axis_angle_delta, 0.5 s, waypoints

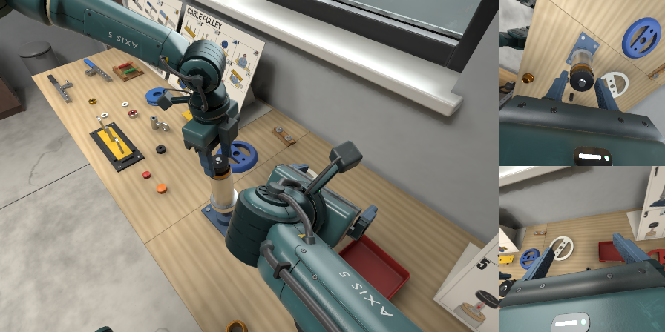R 526 -230 292, 82 -6 -57, -8 -100 -2, 110. L 509 5 224, 0 0 -100, 99 14 0, 51. Base. Camera 242 -299 654, 51 42 -75, 61 -79 -3

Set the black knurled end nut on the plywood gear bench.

right position: 0.0 0.0 0.0
left rotation: 0.00 0.00 -1.00 28.1
base: 0.0 0.0 0.0
